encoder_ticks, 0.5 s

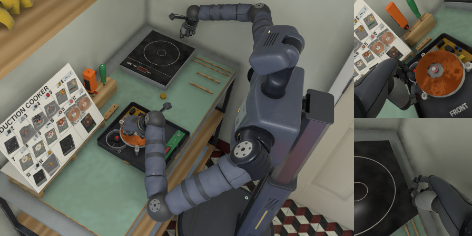R joints 61 81 -79 78 68 -64 74, 457 -623 912, -10 26 -96, 34 -90 -28, 0, tips 33 78 95, 29 109 122, 5 40 64, -10 38 59, -22 37 54. L joints 51 30 -65 114 32 -81 49, 503 40 952, -1 0 -100, -93 37 1, 8, tips 18 -31 106, 18 -64 107, 6 -44 74, -10 -40 66, -21 -39 59. Torso joints 757. Base. Camera 209 910 2253, 9 -61 -79, -96 -25 8
2741,2972,1147,2938,2825,1319,2889,0,33,78,95,29,109,122,5,40,64,-10,38,59,-22,37,54,2626,2391,1307,3343,2414,1129,2606,8,18,-31,106,18,-64,107,6,-44,74,-10,-40,66,-21,-39,59,757,0,0,2048

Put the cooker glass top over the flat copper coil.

2717,2953,1138,2919,2818,1351,2902,0,33,78,94,29,109,122,5,40,65,-10,38,59,-22,37,54,2626,2391,1307,3343,2414,1129,2606,8,18,-30,106,18,-64,107,6,-44,74,-10,-40,65,-21,-39,59,757,0,0,2048
